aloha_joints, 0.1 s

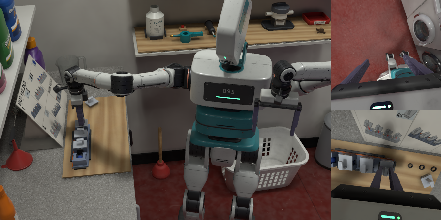R joints 113 29 92 96 71 75 130, 154 -665 69, 0 0 -100, -95 -32 0, 24. L joints 145 44 -106 113 -46 98 -114, 325 181 282, 0 0 -100, 0 -100 0, 128. Torso joints 383. Base. Camera 1597 22 1312, -78 -15 -61, -19 98 -1
[2.528, 0.773, -1.854, 1.964, -0.802, 1.704, -1.996, 1.00, 1.972, 0.499, 1.611, 1.679, 1.235, 1.305, 2.265, 0.19, 0.383, 0.000, 0.000, 0.000]

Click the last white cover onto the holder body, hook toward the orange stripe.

[2.528, 0.774, -1.854, 1.965, -0.803, 1.704, -1.997, 1.00, 1.991, 0.488, 1.571, 1.674, 1.214, 1.337, 2.270, 0.19, 0.383, 0.000, 0.000, 0.000]
